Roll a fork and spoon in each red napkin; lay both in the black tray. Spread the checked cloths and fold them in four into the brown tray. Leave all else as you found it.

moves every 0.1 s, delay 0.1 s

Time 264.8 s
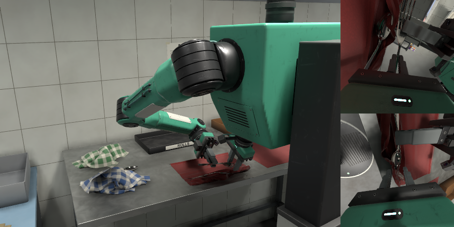C516 R560632515482591538463458583034e610566575 L541628507527540412533411470008e465569496

R500492499
hold
hold
L494499505503500501500
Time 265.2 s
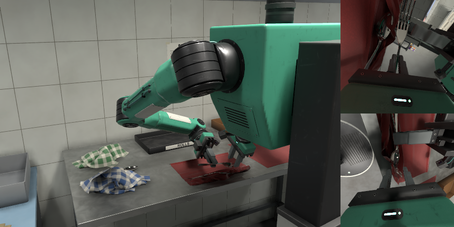C516 R560628514483591538463458583034e609565575 L541628507527540412533411470008e465569496

L486498511506501502500
L478496515510501503500
L473495516512501503500e483478498
L471495514514501503500e480476496
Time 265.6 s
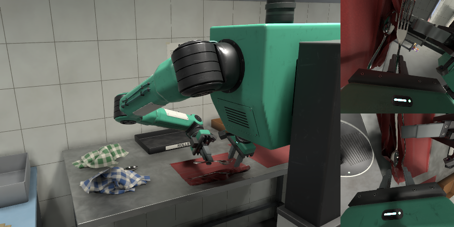C516 R560628514483591538463458583034e609565575 L536627511525547416535414462008e462566496

L473496510515501504500
R498501500498500499500 L474497507515501504500
R496501501496500498500 L474497507515501504500
R494501503495500497500 L474497507515502504500
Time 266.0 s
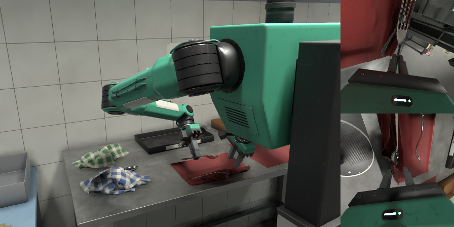C516 R560629514483591538462458583034e609564576 L525625517522564426539425447008e452556493

R492501504493500497500 L473496507515502504500
R491501504492500496500 L474496507515501504500
R490500504492500496500 L474496507515501504500e481481484
R490500504491500496500 L476496506516501504500e482480484
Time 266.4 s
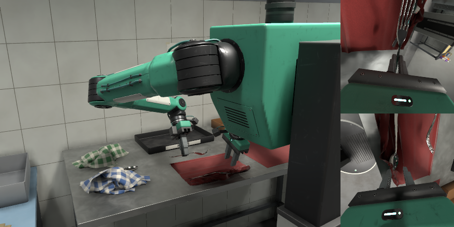C516 R557629516488595528461469587034e612561577 L512623520516582444541443429008e443549487

R491501504491500496500 L478498504516501504500e482486480
R491501504492500497500 L481500500515501504500e484489480
R491501503493501497500 L484500498515501504500
R492502500493503497500 L485500497515501504500
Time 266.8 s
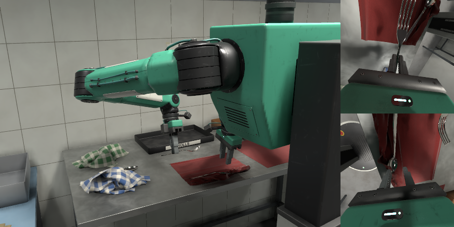C516 R552629519493598516459483590034e615558579 L502622523510593465543464417008e435542478

R492504497493505497500 L485500497515502504500
R492505496493506498500 L485501497515502504500
R492504497494506498500 L486500497515501504500
R494504497495505498500 L489500497512500503500
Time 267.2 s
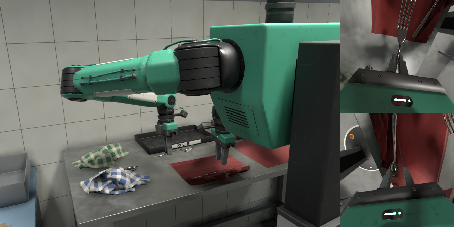C516 R549630518497600507464493593034e615558579 L496622522504599484542483411008e429539469

R496503498497503499500 L493500498508501502500
R498502499498502499500 L496500499504501501500
hold
hold
